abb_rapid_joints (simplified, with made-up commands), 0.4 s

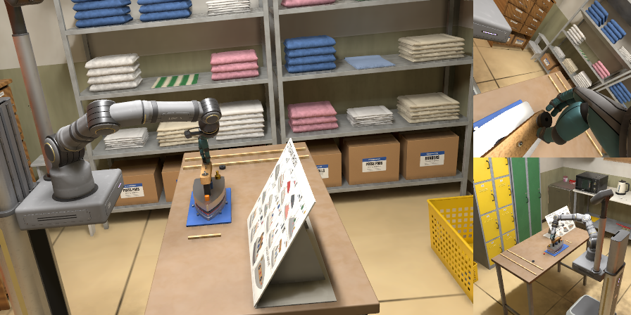R joints 45 59 69 76 -17 76 -90, 506 54 159, 2 -1 -100, -25 97 -1, 31, tips 13 17 105, 20 61 106, 5 61 105. Torso joints 578. Base. Camera 641 -1437 728, -2 93 -36, 100 -1 -9
MoveAbsJ [44.5,59.0,69.0,76.4,-17.3,76.4,-90.3], v10, fine, tool0;
g_MoveTo 31.3;
Set_thumb [12.8,17.4,104.6];
Set_index [19.9,61.3,105.6];
Set_middle [5.1,61.4,105.4];
Set_torso [577.5];
Set_base [0.0,0.0,0.0];

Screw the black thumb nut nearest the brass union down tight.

MoveAbsJ [24.8,68.5,66.5,50.2,-27.8,108.3,-121.7], v300, fine, tool0;
g_MoveTo 31.7;
Set_thumb [12.9,17.3,104.7];
Set_index [19.9,60.7,105.6];
Set_middle [5.1,61.8,105.4];
Set_base [-0.1,-0.1,0.0];
